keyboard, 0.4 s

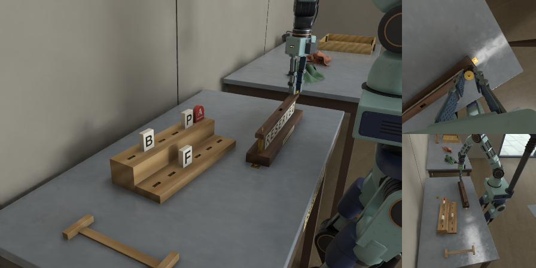R 350 372 1247, 1 100 0, 75 -1 66, 26. Base. Camera 1292, 0 41 91, 100 -1 0

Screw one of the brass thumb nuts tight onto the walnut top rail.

> w1 q6 z15
